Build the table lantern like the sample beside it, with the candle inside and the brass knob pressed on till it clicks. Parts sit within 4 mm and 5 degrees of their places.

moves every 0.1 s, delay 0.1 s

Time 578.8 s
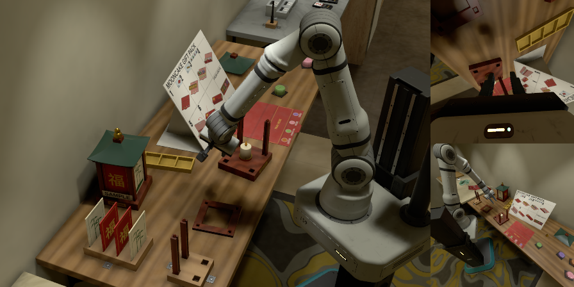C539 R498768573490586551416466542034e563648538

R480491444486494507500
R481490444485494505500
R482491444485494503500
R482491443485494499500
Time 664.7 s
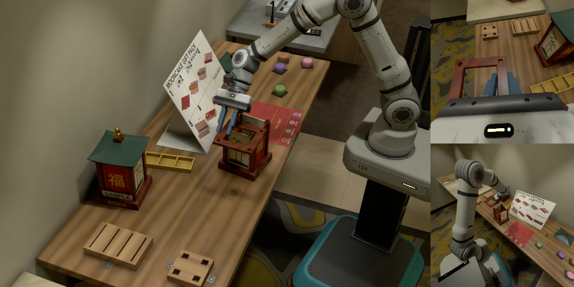C539 R507753587469571437410499544023e598655614

R521499548500504500500
R520506544500504500500
R514512531
R508515517500501500500
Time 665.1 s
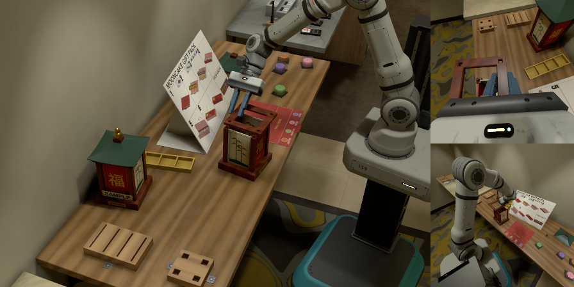C539 R515753607465571438413500549023e603654621

R503512506
hold
R500501500
hold
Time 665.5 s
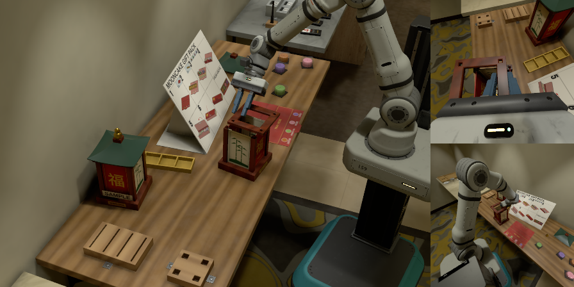C539 R517756609465571439413500549023e602654622

hold
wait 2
R492503505
R486506510499501499500
R487510509
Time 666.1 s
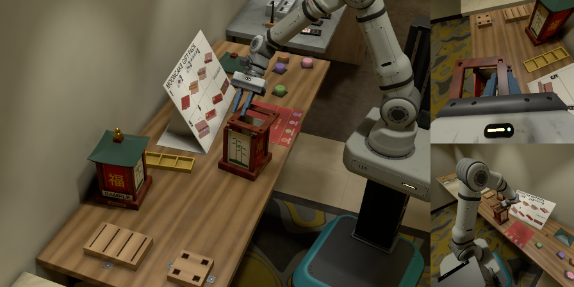C539 R515756610465571439413499549023e601655622

R492512505
R496510502
R499509501
R500511500
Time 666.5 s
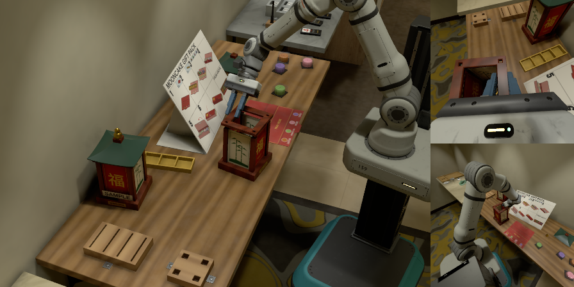C539 R511760613465571438413501550023e596658625

R501512500
R500508500
hold
hold
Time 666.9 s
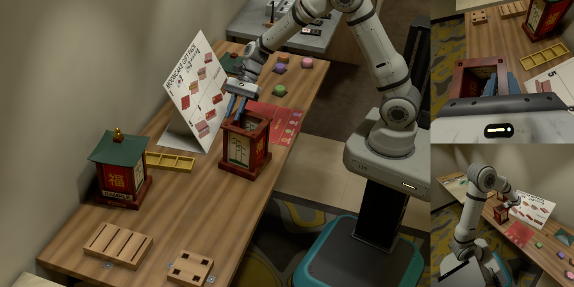C539 R511764613465570438413500550023e594659626

R500504500500500500513
hold
hold
hold
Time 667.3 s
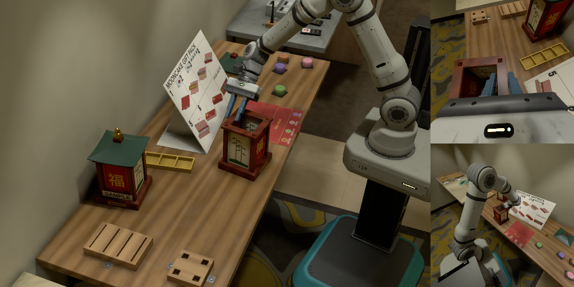C539 R511764613465570438413500550035e594660626

hold
hold
hold
R502490504500501502514
R503480512501503503500
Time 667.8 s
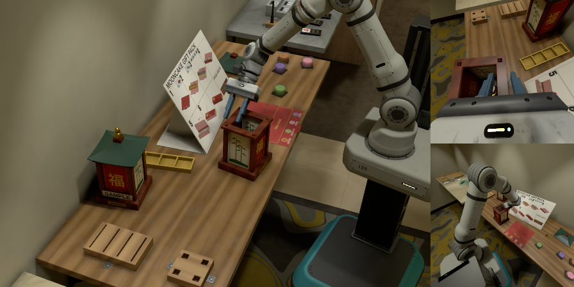C539 R511764613465570438413500550036e595659626

R505480527502507501500
R505488540502511498500
R504496551501514495500
R504503556500516493500
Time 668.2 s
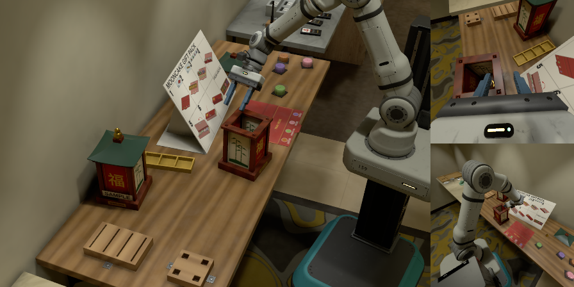C539 R513757626457572445420499560050e601656629

R503508558500517492500
R503510558500517491500
R503510558501517491500
R504510558501516492500
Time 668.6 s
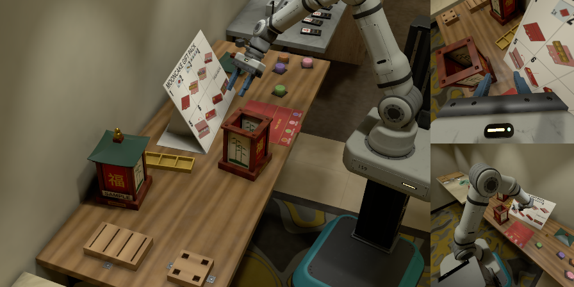C539 R514759651454577455438508578050e601659637

R503510558501516493500
R503511558501516493500
R503511558501516494500
R504511558501516495500
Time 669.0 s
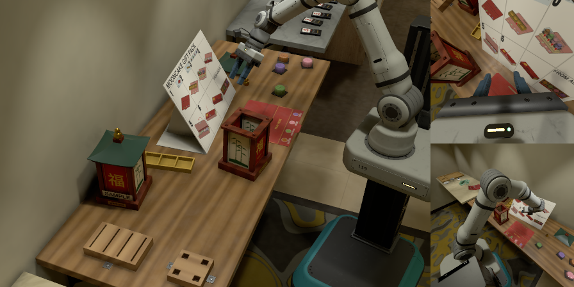C539 R515763676454582467459513590050e600664647

R504510558501516495500
R504510558502516495500
R503510558502516495500
R503510558502516496500
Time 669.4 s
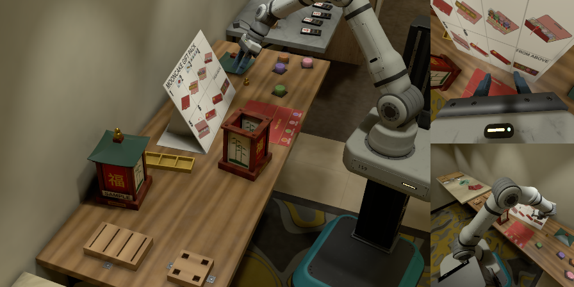C539 R516767701453586480482514597050e598671657

R504510559503516497500
R504510559503516497500
R503510558504516498500
R503510558504516499500
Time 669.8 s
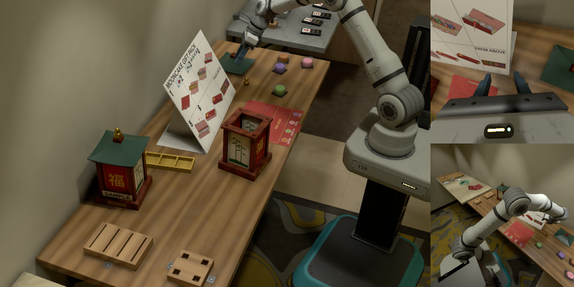C539 R518770727454589493507511599050e597681668

R504509558504515499500
R504510559505515499500
R503511559505516500500
R502513557505515501500
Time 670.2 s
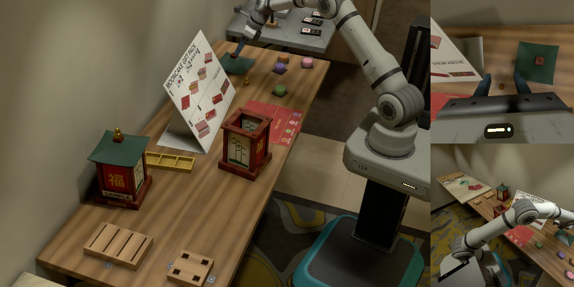C539 R519774752456589509529505596050e596694678

R500517554506513502500
R499522547506511502500
R497524530
R495522513501502501500
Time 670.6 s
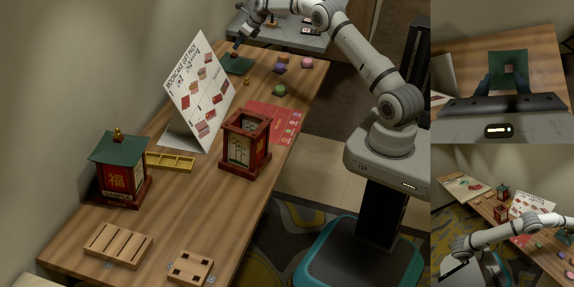C539 R519782774456587522546500589050e594712686

R496513503
hold
hold
hold
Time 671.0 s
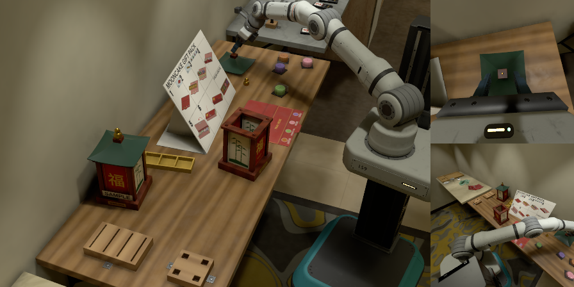C539 R518786776456587523546500589050e593715687

hold
hold
R500501500
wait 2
R496511502
R492520504501500500500
R492525504
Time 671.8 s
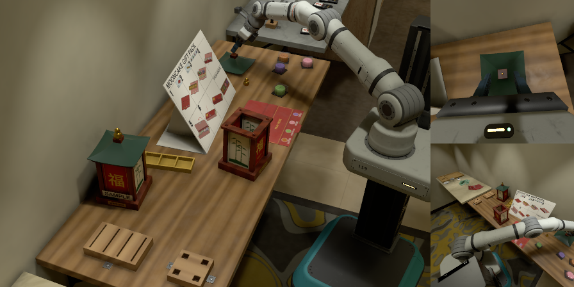C539 R517788776456587523546500589050e592720688

R494520502
R497512501
hold
hold
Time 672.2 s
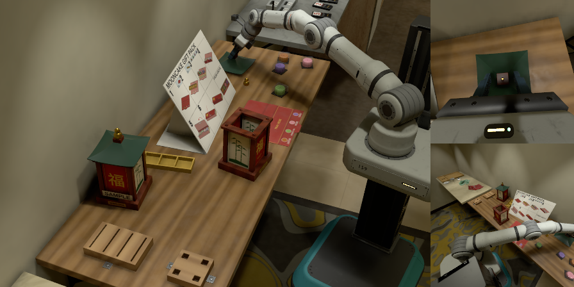C539 R514795777456587523546500589050e591725688

hold
R500501500500500500460
R500501500500500500460
R500501500500500500460
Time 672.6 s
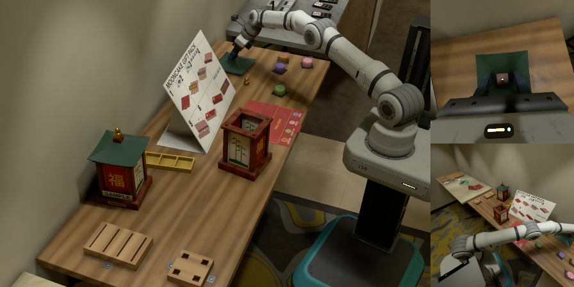C539 R514795777456587523546500589048e591725688

R500501500500500500460
R500501499500500500465
hold
hold
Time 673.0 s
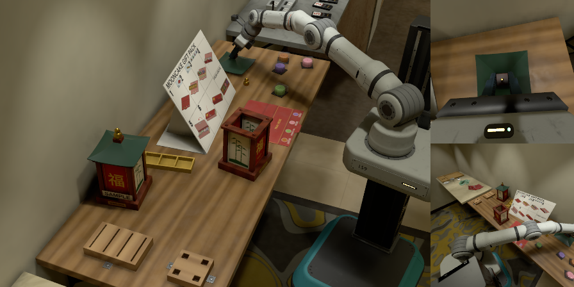C539 R514795777456587523546500589025e591725688

R500501500
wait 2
R500489500
R500476500500499500500
R499461497500496500500
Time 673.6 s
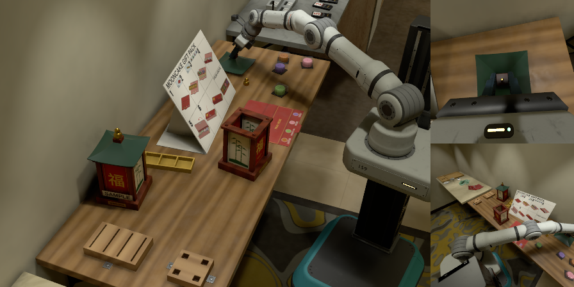C539 R514792777456587523546500589025e591722688

R499453494500492500500
R499446490500489500500
R500447486500487500500
R499449480500487500500
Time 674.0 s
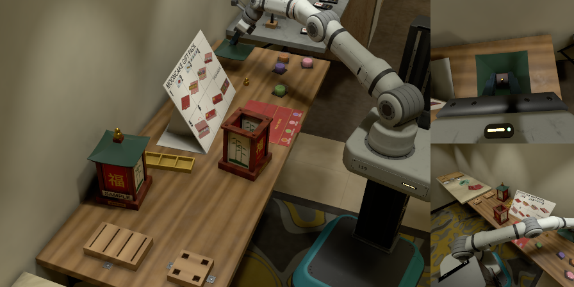C539 R514771774453587518534499594025e593713686

R499452474499487500500
R499455466499487500500
R499461460500487500500
R498467454500486500500
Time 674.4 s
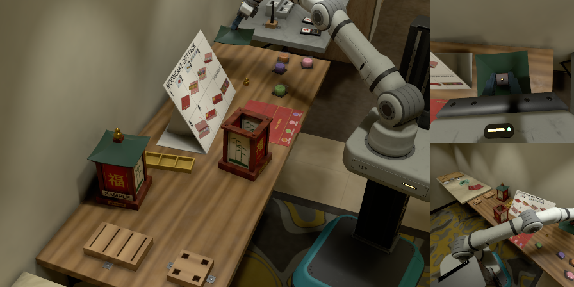C539 R514753764451587509518500598025e595701682

R499473451499486500500
R499479448499487500500
R499484445499487500500
R499487444500487500500
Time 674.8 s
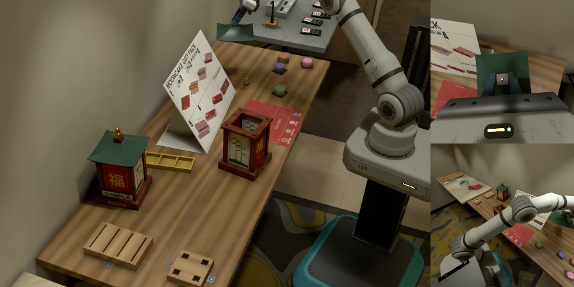C539 R514740740450587498496500600025e599678666

R499488445500486500500
R499489445499486500500
R499489444499487500500
R499489444500487500500
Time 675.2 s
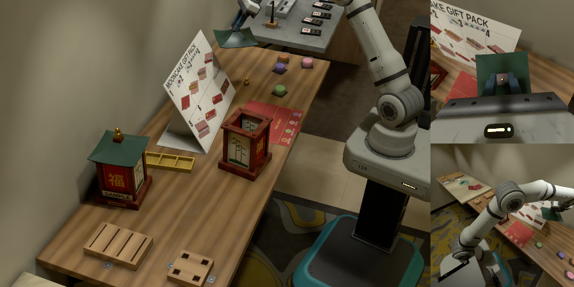C539 R514735716451587488476500597025e603666653

R499488444500487500500
R499488445499487500500
R499489445499487500500
R500489445499486500500
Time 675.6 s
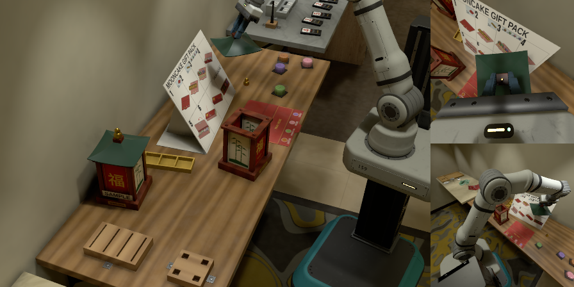C539 R514730695454586480460499592025e606659644

R500489444500486499500
R499488445500487499500
R499489445499487500500
R500491445499487500500
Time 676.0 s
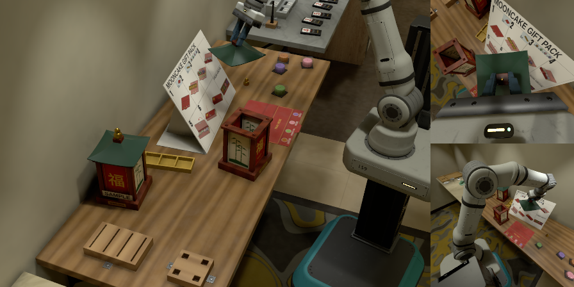C539 R514725668460587471441500581025e610653631

R500493445500486500500
R500498444500486500500
R500506445499487500500
R500518450499487500500
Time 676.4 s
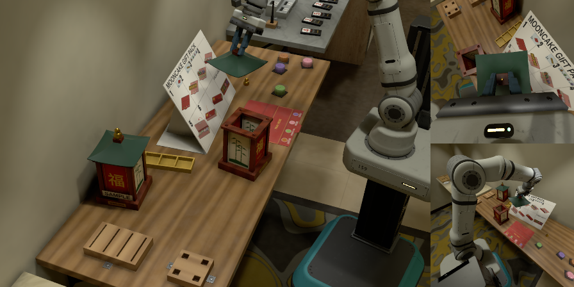C539 R515723644467587463426500567025e613650622

R500529456500487500500
R501540468499488500500
R501544479499490500500
R501538490500494500500
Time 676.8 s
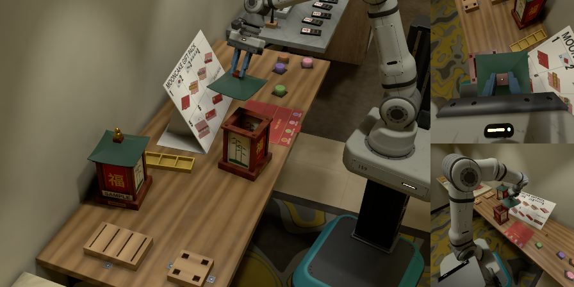C539 R515736627474587457415500552025e608651621

R501526496
R501513500
hold
hold
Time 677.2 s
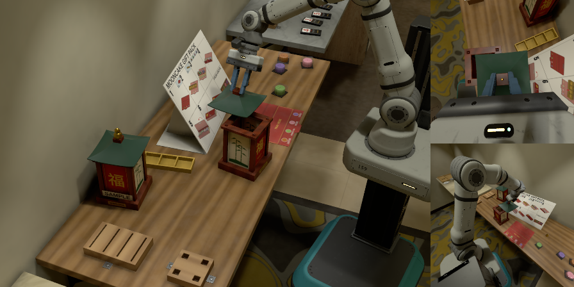C539 R515746626475587457413500549025e606652621

hold
hold
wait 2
R504501491
R507501482
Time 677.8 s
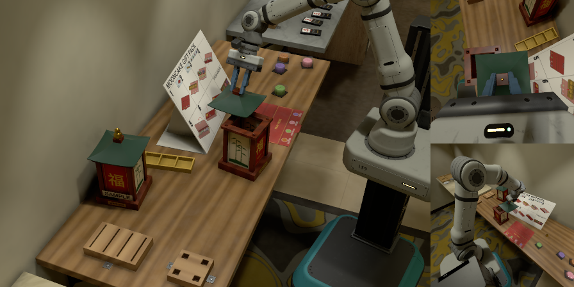C539 R516746625476587457413500549025e606652621

R510501474
R512501471500499500500
R512503470
R511505472
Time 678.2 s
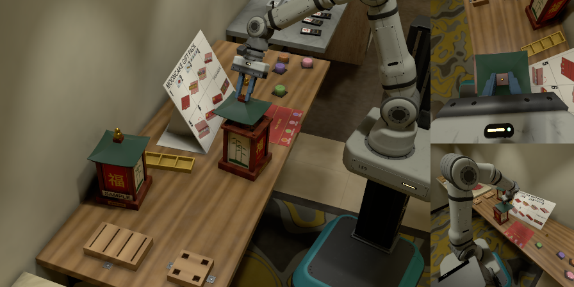C539 R520746614476587457413500549025e610650617

R508506480
R505507489
R502508496
R501508499
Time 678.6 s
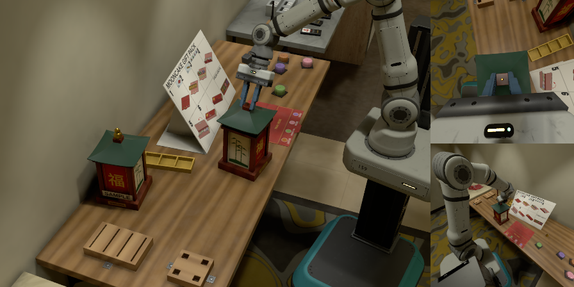C539 R523749607476587457413500549025e613649614

R500510500
R500511500
R500508500
hold
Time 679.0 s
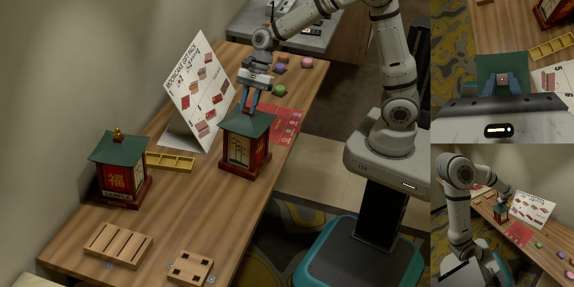C539 R523752607475587457413500549025e611649614

hold
hold
R500503500499500500515
hold
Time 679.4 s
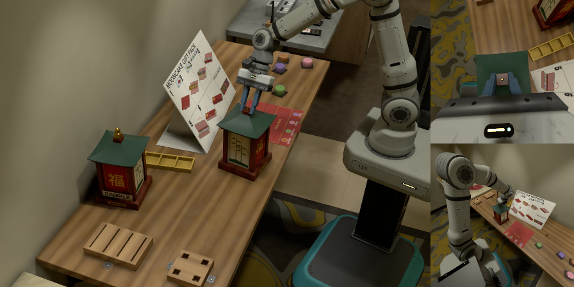C539 R523752607475587457413499549025e611649614

hold
hold
hold
hold
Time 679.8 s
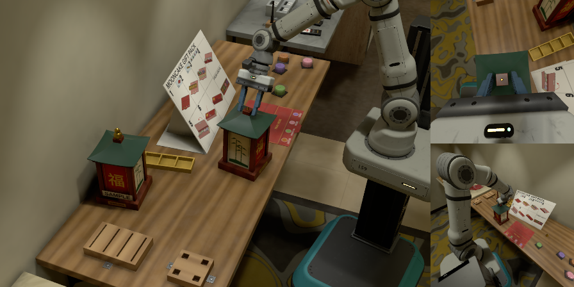C539 R523753607475587456413500549040e611650614

hold
hold
R502490503500500500504
R502481508
R500482519500503500500
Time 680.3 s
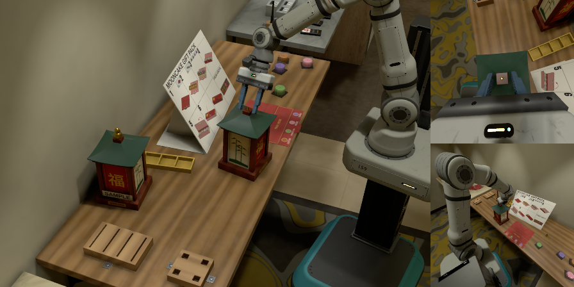C539 R524748608475586456413500549042e613649614

R497491530499507500500
R492502542498512501500
R490511549498515502500
R489517552498517502500
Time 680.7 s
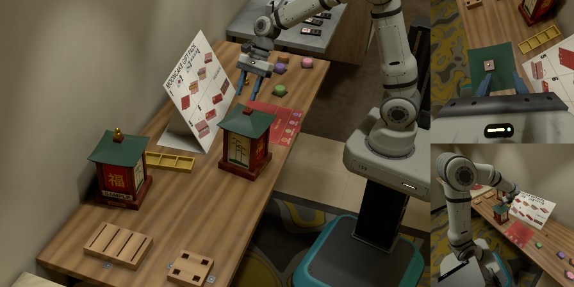C539 R521747622469585458420500560044e613649617

R488519551498517503500
R488519551498517503500
R490519552498518503500
R492520552498518503500
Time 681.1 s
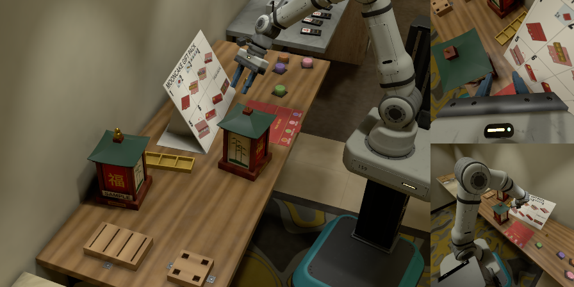C539 R515755647454582466440500580044e606654629

R495520552499518503500
R498520552499518503500
R501520552499517503500
R504520552500517503500
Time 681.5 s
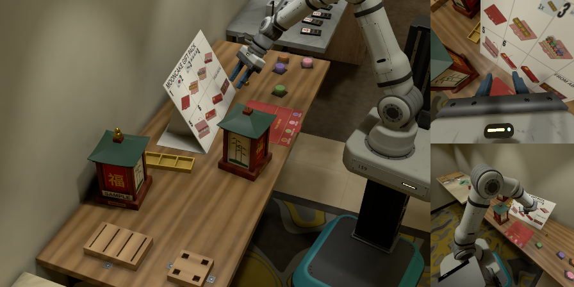C539 R514763670443579477462500593044e603659640

R507520552500518503500
R511520552500518503500
R513520551500517503500
R516520550500517504500
